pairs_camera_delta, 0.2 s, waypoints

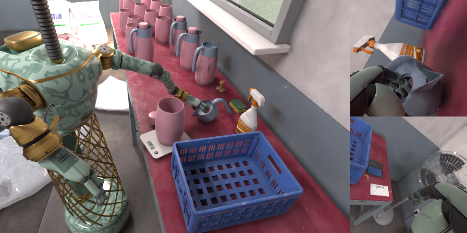R -194 152 465, -7 75 66, 89 35 -31, 81, tips 13 -10 103, 18 89 104, 3 90 105. L 147 -36 1233, 51 52 69, -78 -6 62, 46, tips 13 -10 105, 18 -68 105, 4 -69 105. Camera 1545, 6 -75 -66

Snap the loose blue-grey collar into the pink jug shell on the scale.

R: position x=+0 y=+0 z=+0 rotation rx=+0.0 ry=+0.0 rz=-0.1 | L: position x=+0 y=+0 z=+0 grip=-8 thumb thumb_x=+0 thumb_y=-4 thumb_z=+0 index index_x=+0 index_y=+5 index_z=+0 middle middle_x=+0 middle_y=+5 middle_z=+0
